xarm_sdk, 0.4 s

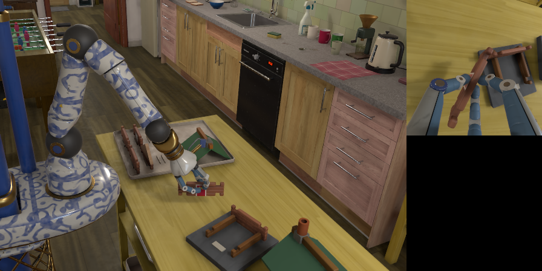R 440 -220 126, 52 -13 -84, -37 -92 -8, 14, tips 0 -17 146, 12 9 145, -11 8 146. Base. Camera -30 -1207 900, 38 79 -47, 91 -41 4
arm.set_servo_cartesian([439.9, -220.1, 125.7, -174.4, -32.0, -25.0])
arm.set_gripper_position(86)
arm.move_thumb(0.0, -17.1, 146.5)
arm.move_index(12.0, 8.6, 145.1)
arm.move_middle(-10.9, 8.1, 145.6)
base.move(0.0, 0.0, 0.0)

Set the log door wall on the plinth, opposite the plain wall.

arm.set_servo_cartesian([439.6, -280.4, 122.7, -174.7, -32.0, -42.2])
arm.set_gripper_position(1)
arm.move_thumb(0.0, -12.4, 144.6)
arm.move_index(10.2, 6.2, 144.1)
arm.move_middle(-9.0, 5.1, 144.1)
base.move(0.0, 0.1, 0.0)
